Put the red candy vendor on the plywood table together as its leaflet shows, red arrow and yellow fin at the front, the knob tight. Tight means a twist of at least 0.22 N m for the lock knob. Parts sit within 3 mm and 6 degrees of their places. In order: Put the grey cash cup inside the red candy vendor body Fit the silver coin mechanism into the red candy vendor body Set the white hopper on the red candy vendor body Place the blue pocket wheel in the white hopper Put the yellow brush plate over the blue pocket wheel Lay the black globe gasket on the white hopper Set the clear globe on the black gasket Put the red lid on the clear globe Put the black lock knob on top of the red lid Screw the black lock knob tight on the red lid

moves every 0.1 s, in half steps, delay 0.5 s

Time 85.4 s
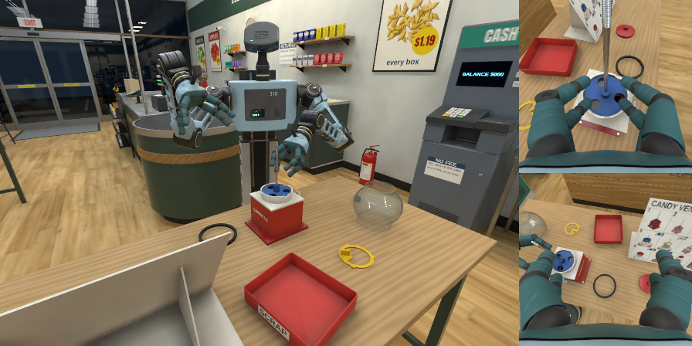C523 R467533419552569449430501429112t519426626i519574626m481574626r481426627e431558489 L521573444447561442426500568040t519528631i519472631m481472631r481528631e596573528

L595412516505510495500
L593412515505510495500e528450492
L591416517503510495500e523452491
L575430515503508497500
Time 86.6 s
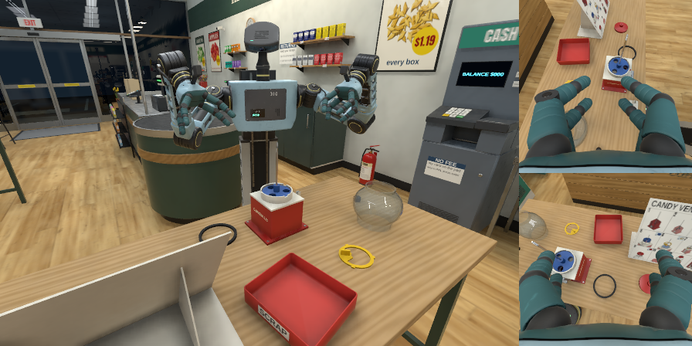C523 R467533419552569449430500429112t519426626i519574626m481574626r481426627e431558489 L564533457444568453436500577040t519528631i519472631m481472631r481528631e615552530

L498500502
hold
hold
L500500502
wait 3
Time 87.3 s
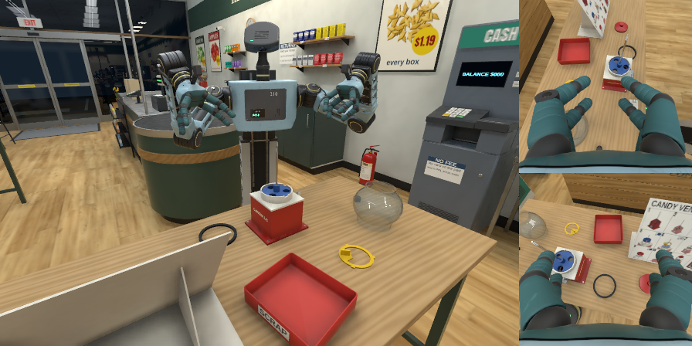C523 R467533419552569449430500429112t519426626i519574626m481574626r481426627e431558489 L564532457444568453436500577040t519528631i519472631m481472631r481528631e615552530

R500494502 L500494502
R500484502e498484500 L500484502e498486498
R500470502e500470502 L500470502e498470500
R499452504e500454502 L499454504e498456500
R499440504e500444498 L499440504e497446495
R499438504e501442496 L499438504e497444493
R500442502e501446496 L500442502e499446496
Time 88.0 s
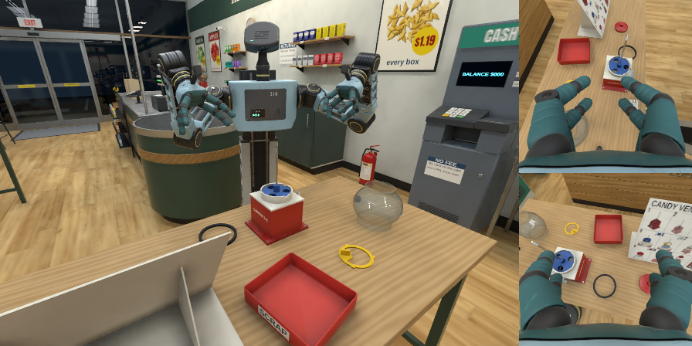C523 R467532419552569449430500429112t519426626i519574626m481574626r481426627e431558489 L564532457444568453436500577040t519528631i519472631m481472631r481528631e615552529

R500452502e502452500 L500452502e498452498
R500450502e502450500 L500450502e498450500
R500448502e500448500 L500448502e498448500
R499446504e500448500 L499446504e500448500
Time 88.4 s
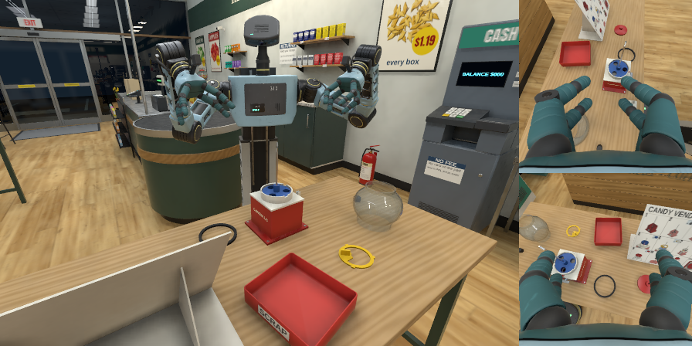C523 R467525419552569449430500429112t519426626i519574626m481574626r481426627e431551489 L564525457444568453436500577040t519528631i519472631m481472631r481528631e615545529

R499450504e500452500 L499450504e500450500
R500458502e500458502 L500460502e500458502
R500474502e499470504 L500474502e499470504
R500488502 L500488502
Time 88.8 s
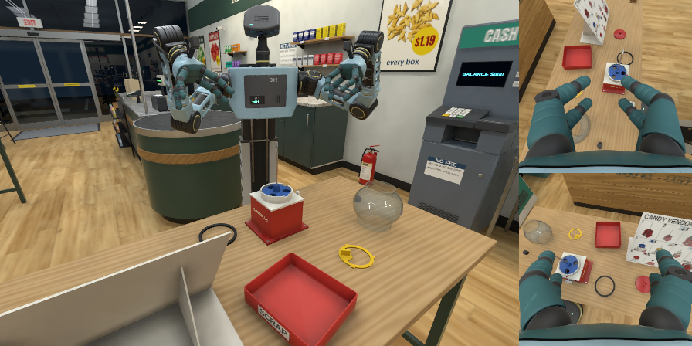C523 R467515419552569449430500429112t519426626i519574626m481574626r481426627e431541488 L564515457444568453436500577040t519528631i519472631m481472631r481528631e615535529

hold
hold
hold
B501498503
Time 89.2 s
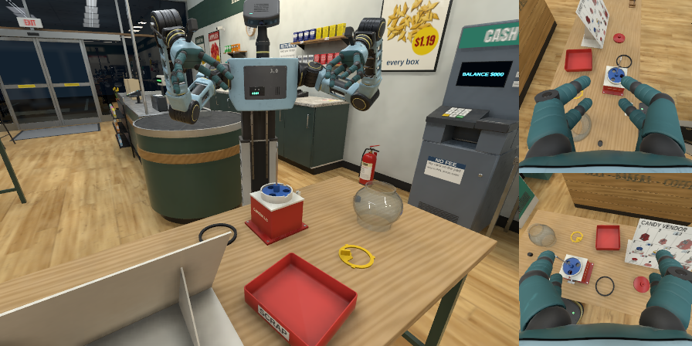C523 R467505419552569449430500429112t519426626i519574626m481574626r481426627e431531489 L564506457444568453436500577040t519528631i519472631m481472631r481528631e615525529

B504494511
B508488522
B512481534
B516474544
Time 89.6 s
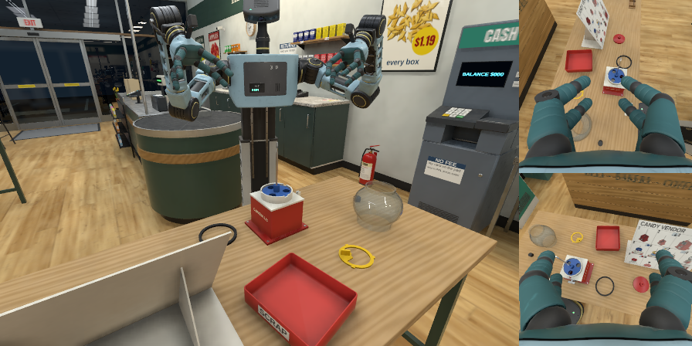C523 R467505419552569449430500429112t519426626i519574626m481574626r481426627e431530489 L564505457444568453436500577040t519528631i519472631m481472631r481528631e615524530

B520469554
B523466562
B526462568
B528459573
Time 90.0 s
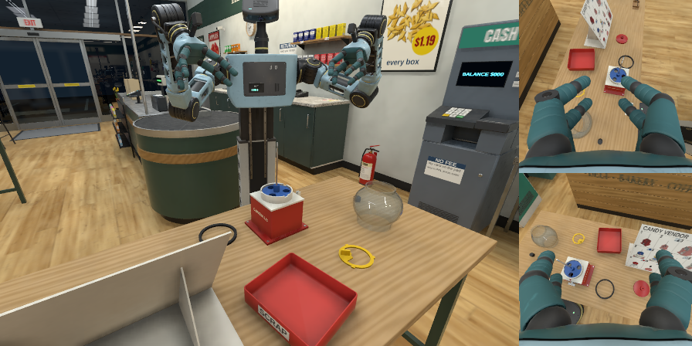C523 R473504414555569452434500425112t519426626i519574626m481574626r481426627e432530481 L567505457447568449431500572040t519528631i519472631m481472631r481528631e613524533

B529458577
B529458578
B529458576
B528459574
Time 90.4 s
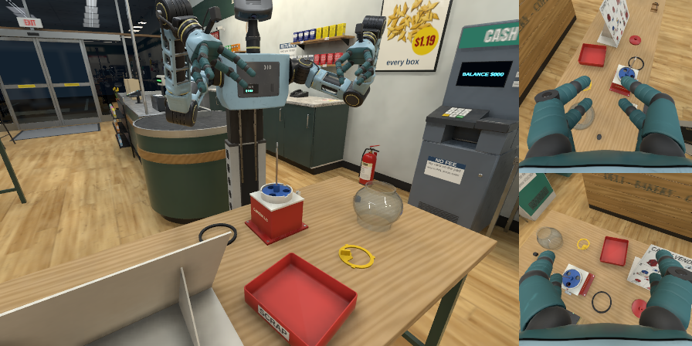C523 R487505399562569461447500415112t519426626i519574626m481574626r481426627e436530463 L574505458456568442421500561040t519528631i519472631m481472631r481528631e609524538

B526462570
B524465563
B521469555
B517474547
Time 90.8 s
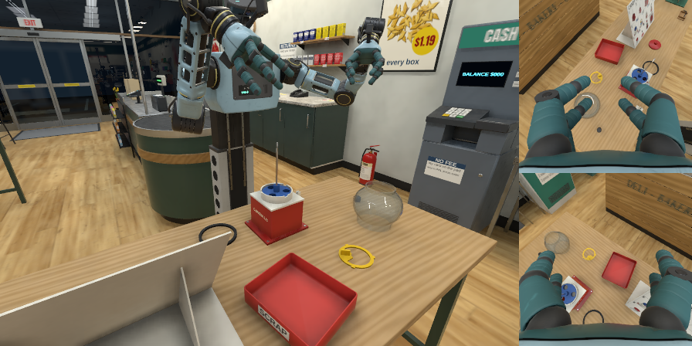C523 R514505384569569477468501405112t519426626i519574626m481574626r481426627e449530435 L584505460470568433409500541040t519528631i519472631m481472631r481528631e600524547

B513480536
B508486525
B504492513
hold
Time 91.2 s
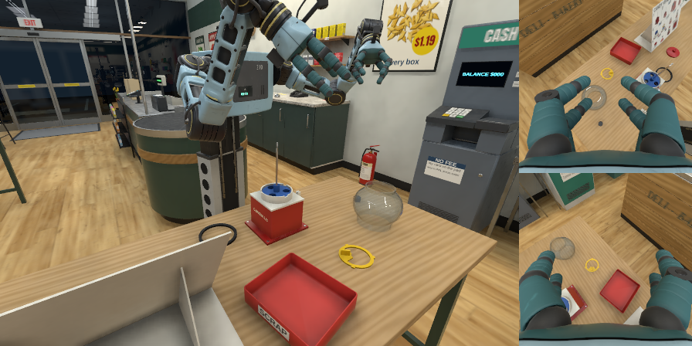C523 R540505375572569491488501401112t519426626i519574626m481574626r481426627e467530411 L593505465485568429402500521040t519528631i519472631m481472631r481528631e590524553

hold
hold
hold
hold
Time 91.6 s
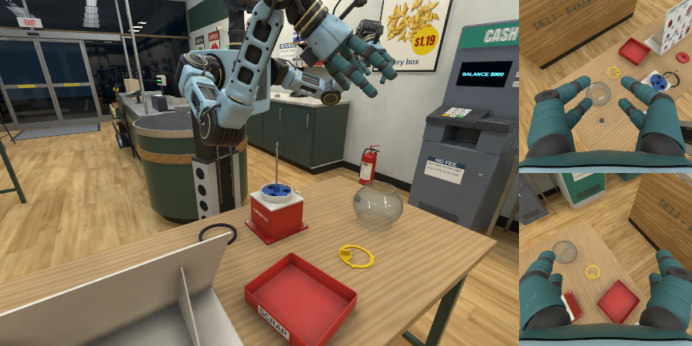C523 R553505373573569499498501400112t519426626i519574626m481574626r481426627e478530401 L597505468492568427401500511040t519528631i519472631m481472631r481528631e585524556

hold
hold
hold
hold
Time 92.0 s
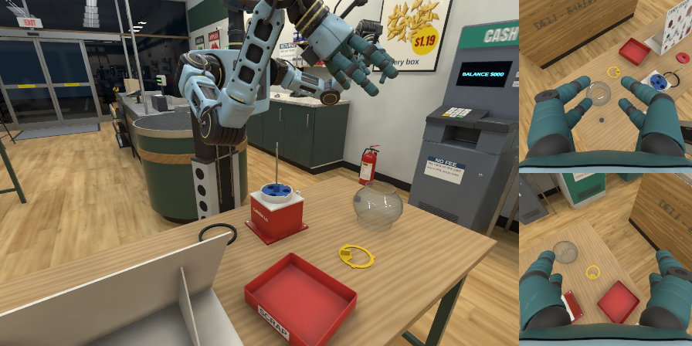C523 R553505374573569499498500400112t519426626i519574626m481574626r481426627e478530400 L597505468492568427401500511040t519528631i519472631m481472631r481528631e584524556

hold
hold
R497508503500492502500t500512505i500489505m500489505r500512505e489498493
R497520505497482505500e476494486
R498532508496472507500t500510504i500490504m500490504r500511504e464490479
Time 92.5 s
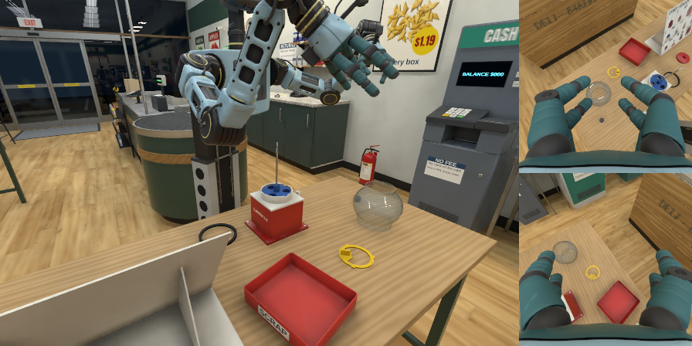C523 R553505374573569499498500400112t519426626i519574626m481574626r481426627e479530400 L597505468492568427401500511040t519528631i519472631m481472631r481528631e584524556

R498542510494464509500t500512501i500489501m500489501r500513501e460486477
R497546512493458511500t500512500i500487500m500487500r500512500e460482477
R497548512493456513500t500511500i500488500m500488500r500511500e468478478
R497548512495456513500t500511500i500488500m500488500r500511500e485480486
R497548512495458511500t500511500i500488500m500488500r500511500e494482490
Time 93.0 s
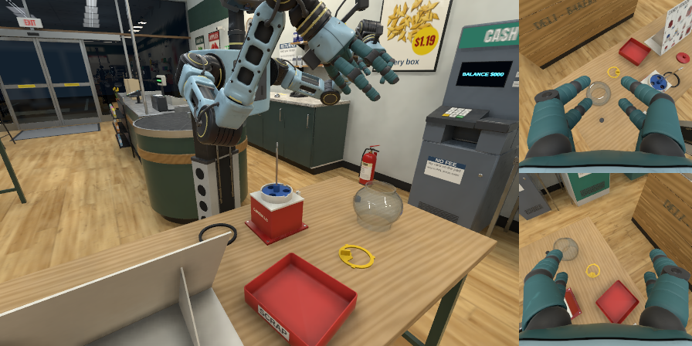C523 R553507374571570503505499400112t519436631i519566630m481566630r481435631e477530399 L597505468492568427401500511040t519528631i519472631m481472631r481528631e584524556

R497548514495458511500t500511500i500488500m500488500r500511500e497482493
R497548514493458511500t500511500i500488500m500488500r500511500e505484495
R497548514493458513500t500511500i500488500m500488500r500511500e508478494
R499548512493458513500t500512500i500488500m500488500r500511500e511478496
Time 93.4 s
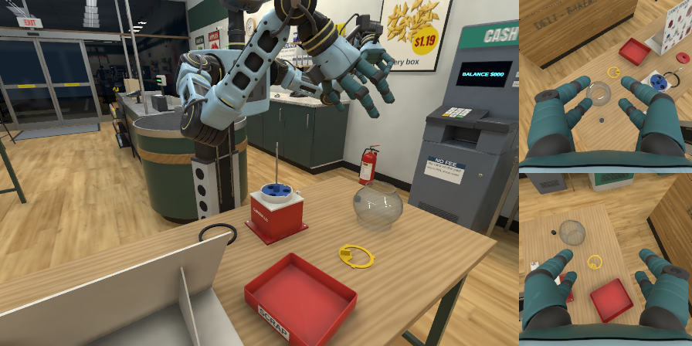C523 R553516377563576517530496405086t519450631i519552631m481552631r481449631e469527395 L597505468492568427401500511040t519528631i519472631m481472631r481528631e584524556

R499548512491458510500t500505500i500490500m500490500r500511500e520484501
R499548514491456510500t500505500i500495500m500495500r500505500e520484503
R498548516490456508500e518486502
R499548514490458508500t500507498i500493498m500493498r500507498e522486503
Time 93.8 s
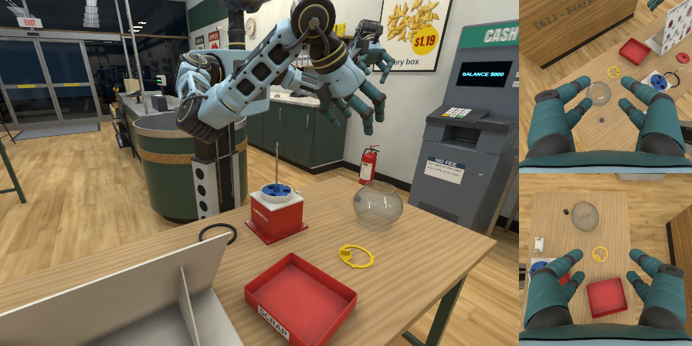C523 R552525379551581530555496416058t519464631i519538631m481538631r481461631e468524393 L597505468492568427401500511040t519528631i519472631m481472631r481528631e584524556

R499548514488458508500t500501500i500498500m500498500r500502500
R499548514488458506500t500499500
R499548514487458505500
R499548514487458503500
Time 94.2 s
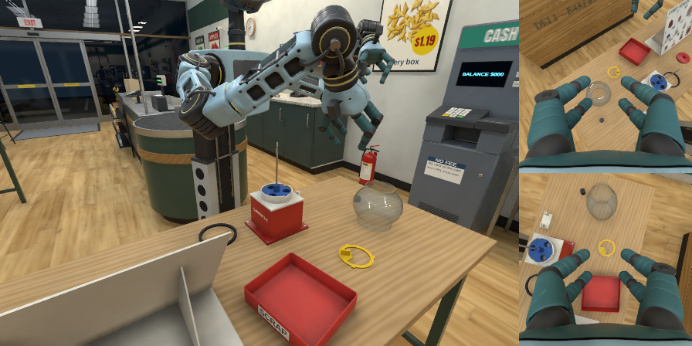C523 R552535381536585538576497435040t519472632i519528631m481528631r481471632e471521393 L597505468492568427401500511040t519528631i519472631m481472631r481528631e584524556

R498548516487458503500
R498548516487458503500
R498548516485458501500
R498550516485458501500
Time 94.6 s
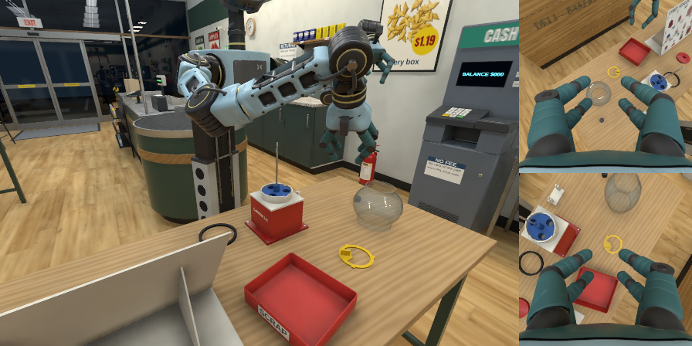C523 R552544384522589540591497458035t519475631i519526631m481526631r481474631e474520394 L597505468492568427401500511040t519528631i519472631m481472631r481528631e584524556

R497550514485458501500
R497548514485458501500
R498548516486456499500
R498550516486456499500
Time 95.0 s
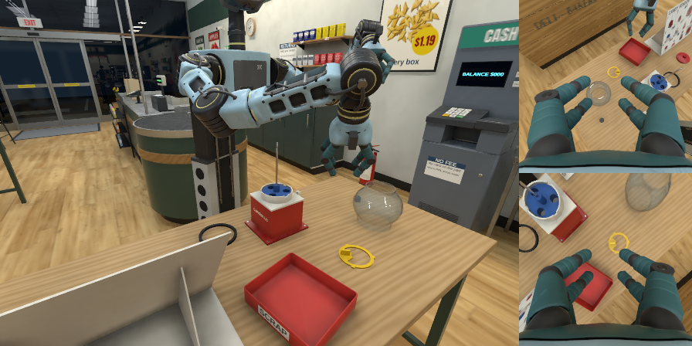C523 R552553386509593537599496484036t519474631i519526631m481526631r481473632e478521395 L597505468492568427401500511040t519528631i519472631m481472631r481528631e584524556

R496550516488458499500
R496548516488458497500
R496548516489458495500
R496550516487458493500
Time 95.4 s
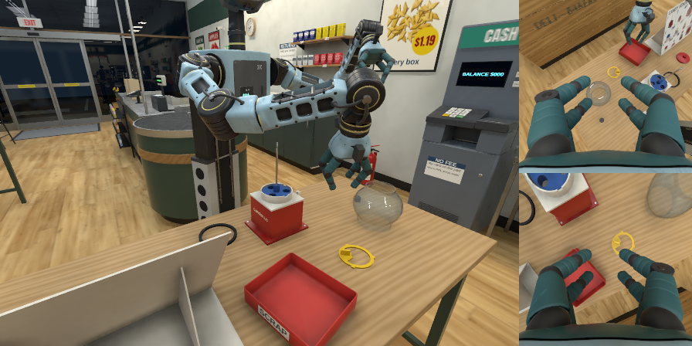C523 R551563388500596529599496511036t519474631i519526631m481526631r481473632e480523397 L597505468492568427401500511040t519528631i519472631m481472631r481528631e584524556

R496550516487458493500
R496550516490458491500
R496548516492458492500
R494550515492458490500
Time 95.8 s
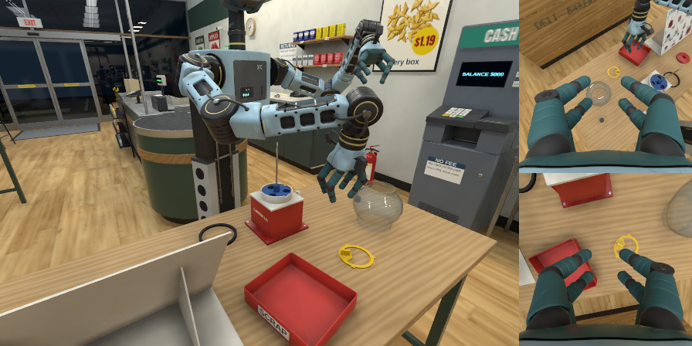C523 R551572391494598521592497538036t519474631i519526631m481526631r481473632e480526399 L597505468492568427401500511040t519528631i519472631m481472631r481528631e584524556

R497548514492458490500
R494548515492456488500
R497548514492458488500
R494550515492458488500
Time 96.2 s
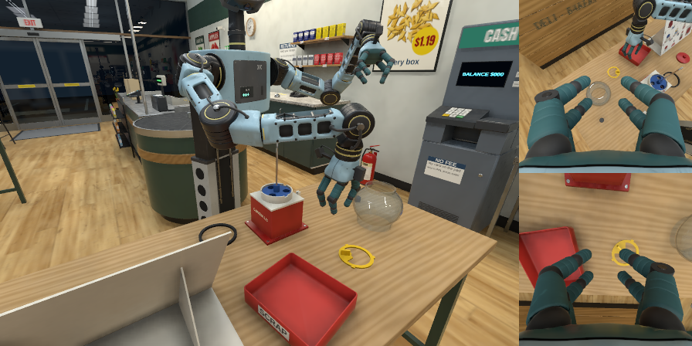C523 R551582393494599512578497562036t519474631i519526631m481526631r481473632e479529399 L597505468492568427401500511040t519528631i519472631m481472631r481528631e584524556

R495550513491458488500
R494550515491458488500
R496548516492458488500
R497546514492460490500
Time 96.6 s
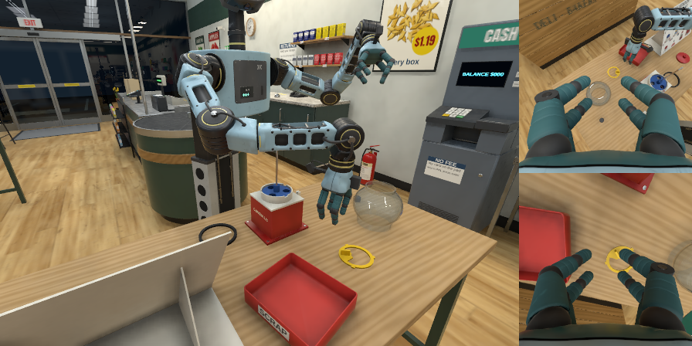C523 R551591396498600506558496581036t519474631i519526631m481526631r481473632e476533400 L597505468492568427401500511040t519528631i519472631m481472631r481528631e584524556

R496536509494468492500
R496526507495476493500
R497514505497486495500
hold
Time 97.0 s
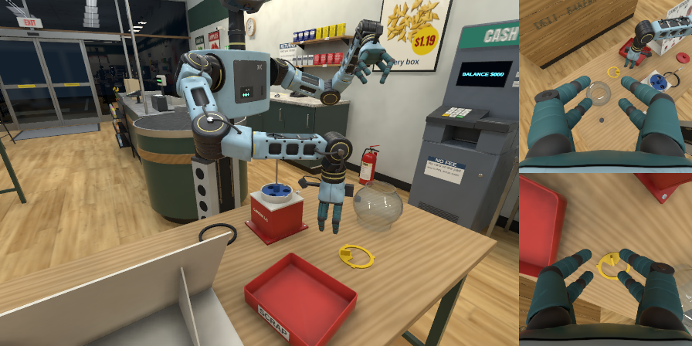C523 R551600398505600501534498594036t519474631i519526631m481526631r481473632e472536400 L597505468492568427401500511040t519528631i519472631m481472631r481528631e584524556

R498502502
hold
hold
hold
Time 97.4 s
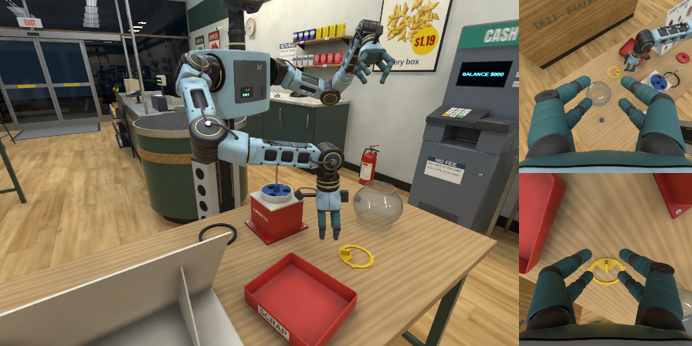C523 R550607400510599498514500599036t519474631i519526631m481526631r481473632e469539401 L597505468492568427401500511040t519528631i519472631m481472631r481528631e584524556

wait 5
R511518498t500503499i500496499m500496499r500505499
R524538495t500507498i500489497m500488497r500512497
R534558494t500503500i500495499m500495499r500506499
R536566494t500499501i500501501m500502501r500498501
R528560494r500495501
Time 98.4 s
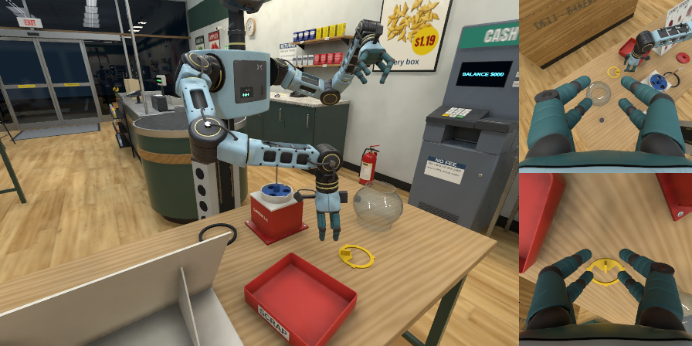C523 R550608400510599498514500599036t519474631i519526631m481526631r481473632e469539401 L597505468492568427401500511040t519528631i519472631m481472631r481528631e584524556

R519548498
R509528498
R502514498i500501500
R500504500
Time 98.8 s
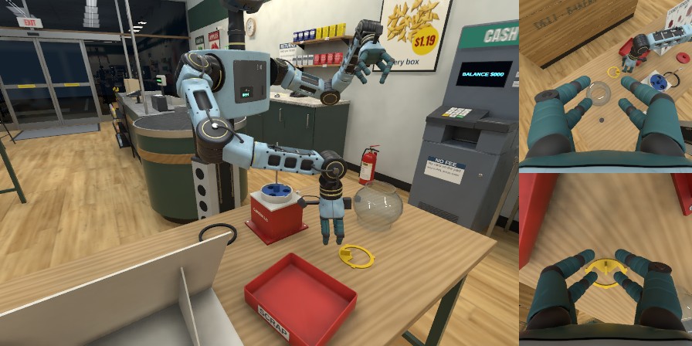C523 R554614399510600499514500599025t519479630i519520629m481519630r481481630e474540404 L597505468492568427401500511040t519528631i519472631m481472631r481528631e584524556

hold
hold
hold
Rt500505500i500495500m500495500r500505500
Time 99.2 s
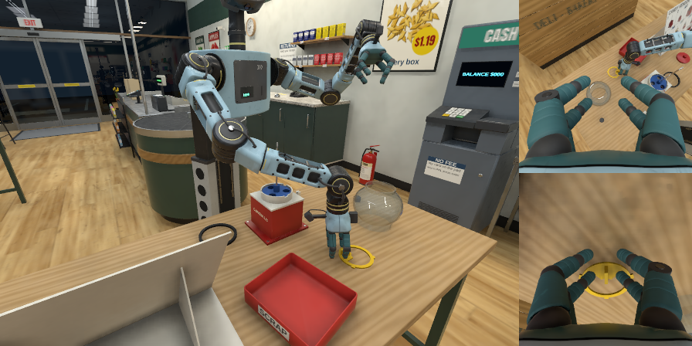C523 R558623398510600499514500599031t519476631i519523631m481524631r481476631e481542410 L597505468492568427401500511040t519528631i519472631m481472631r481528631e584524556

hold
Rt500505500i500495500m500495500
Rt500505500i500495500m500495500r500505500
Rt500505500i500495500m500495500r500505500
Rt500505500i500495500m500495500r500505500
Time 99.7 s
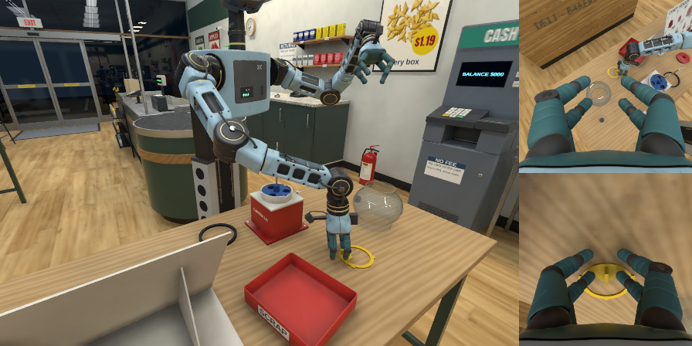C523 R559624398510599498514500599031t519476631i519524631m481524631r481476631e482542410 L597505468492568427401500511040t519528631i519472631m481472631r481528631e584524556

Rt500505500i500495500m500495500r500505500
Rt500505500i500495500m500495500r500505500
Rt500505500i500495500m500495500r500505500
Rt500505500i500495500m500495500r500505500
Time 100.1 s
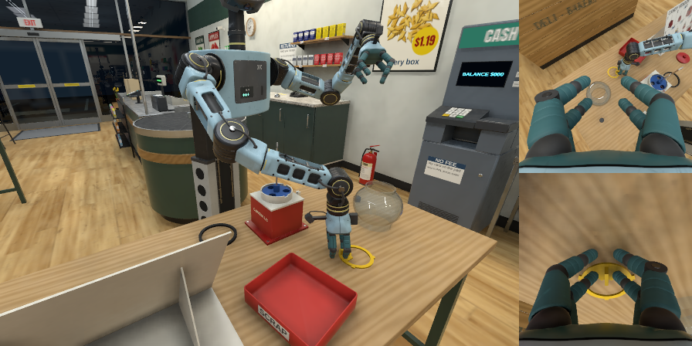C523 R559624398510599498514500599018t519483631i519517631m481518631r481482631e482542410 L597505468492568427401500511040t519528631i519472631m481472631r481528631e584524556

Rt500505500i500495500m500495500r500505500
Rt500504500i500495500m500499500r500501500
Rt500502499i500497499m500496498r500503499
Rt500506496i500490495m500488494r500511495
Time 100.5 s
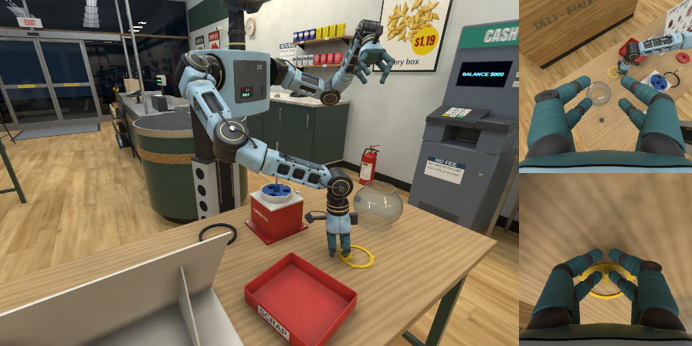C523 R559624398510599498514500599006t519489631i519512631m481512631r481488631e482542410 L597505468492568427401500511040t519528631i519472631m481472631r481528631e584524556

Rt500511493i500483490m500480490r500519490
Rt500514492i500478487m500476487r500524487
Rm500477487r500523487
hold
R498486502m500477487 L501502506500496500500
R498464502 L508506518500490500500
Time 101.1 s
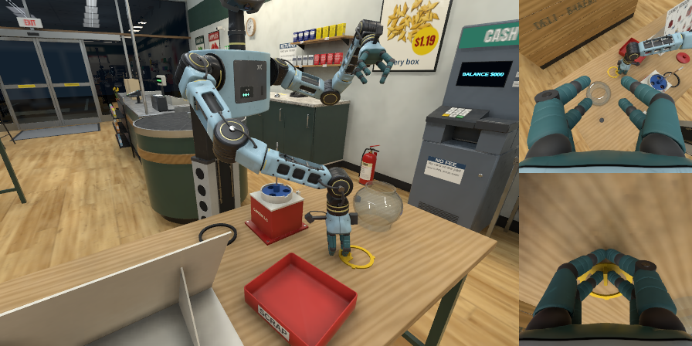C523 R559624398510599498514500599000t519495630i519506631m481509631r481491631e482542410 L597505468492568427401500511040t519528631i519472631m481472631r481528631e584524556

R499436514500504500500 L519510533500482500500
R500414537500508500500 L528516549500474500500
R502402556500514500500 L536520559500468500500
R503396568502516500500 L541524565500464498500
R504396573502518500500 L542524565500464498500
R503396575502518500500 L541524563502466500500e477508556
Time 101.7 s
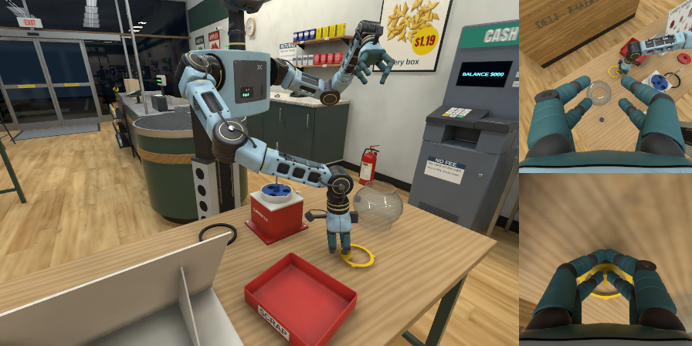C523 R559622398510599498514500599000t519495630i519506630m481508631r481491631e481542409 L598505469494568427400500509040t519528631i519472631m481472631r481528631e584525557

R503396575502520502500 L533520553502470500500e480506543
R503394575502520502500 L524514540502476500500
R503394575500520502500 L515508526500484500500
R503394575500518500500e543472510
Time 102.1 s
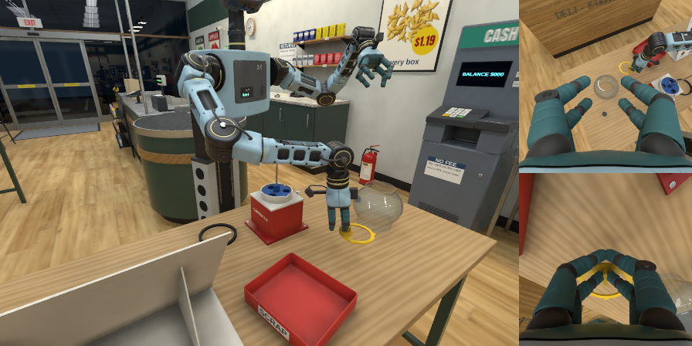C523 R559603408511599497522500597000t519495630i519506630m481508631r481491631e477539405 L605510480510568427401500487040t519528631i519472631m481472631r481528631e580527572

R503394575502518500500e548468513
R503394575502518500500e554448508
R503394575502518500500e556428505
R503394575500518502500e555410502
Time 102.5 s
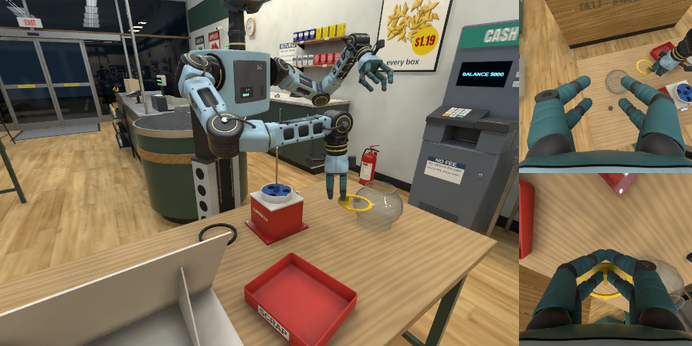C523 R560586420510599496533500594000t519495630i519506630m481508631r481491631e480537405 L612513489521568430404500471040t519528631i519472631m481472631r481528631e577528578

R503396575502520502500e555400509
R501396574502520500500e550394514
R501408566502516500500e541400518
R500426551500512500500e530418519
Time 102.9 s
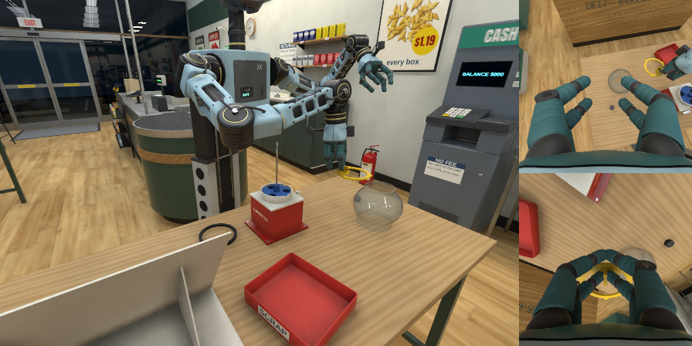C523 R562564435510599495545500589000t519495630i519506630m481508631r481491631e490527406 L613513491523568431405500468040t519528631i519472631m481472631r481528631e576528579

R499452533502508500500e519442515
R498474516
R497490505502502500500
hold
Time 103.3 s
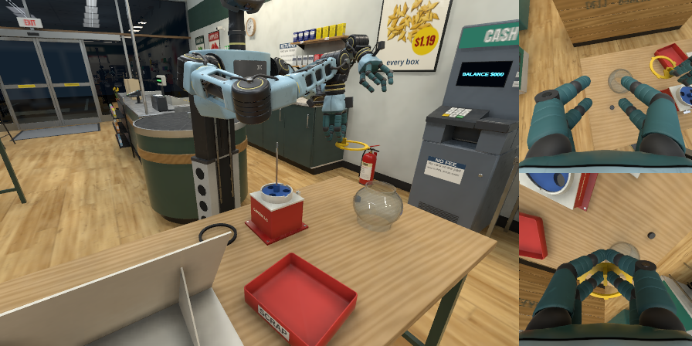C523 R563548447509599494554500584000t519495630i519506630m481508631r481491631e498514407 L613513491523568431405500468040t519528631i519472631m481472631r481528631e576528579

hold
hold
hold
hold
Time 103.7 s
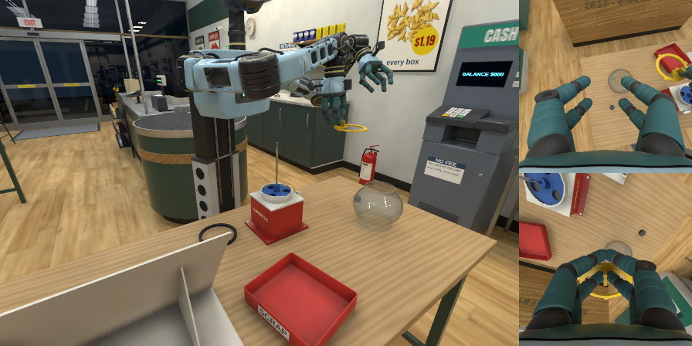C523 R563538454508599494559500581000t519495630i519506630m481508631r481491631e502502410 L613513491523568431405500468040t519528631i519472631m481472631r481528631e576528579

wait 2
B497500496
B489499484
B479498468
B469498453
B461499442
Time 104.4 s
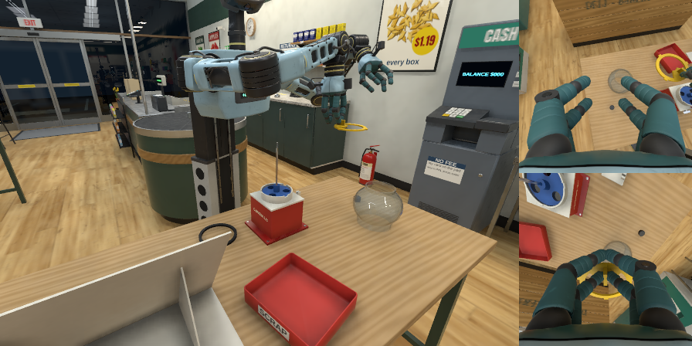C523 R563538454508599494559500581000t519495630i519506630m481508631r481491631e502502410 L613513491523568431405500468040t519528631i519472631m481472631r481528631e576528579

B456499435
B455498433
B458498436
B463499444
